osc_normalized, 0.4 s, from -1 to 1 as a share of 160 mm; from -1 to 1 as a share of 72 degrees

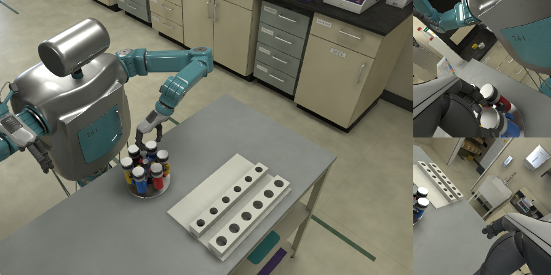R 299 -314 322, 0 0 -100, 100 -1 0, 96, tips 15 -12 123, 21 106 124, 4 106 125. L 395 25 151, 0 0 -100, 34 94 0, 41, tips 15 -18 125, 21 -75 126, 4 -74 125. Base. Camera 1035 -568 1016, -40 59 -70, 83 56 1

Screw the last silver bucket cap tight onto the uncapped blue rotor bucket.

[0.000, 0.000, 0.000, 0.000, 0.000, 0.000, -1.00, 0.000, 0.000, 0.000, 0.000, 0.000, 0.000, 0.000, 0.000, 0.000, -0.002, 0.000, 0.002, -0.003, -0.001, 0.575, 0.13, 0.000, 0.000, 0.000, 0.000, 0.000, 0.000, 0.000, 0.000, 0.000, 0.000, 0.000, 0.000]
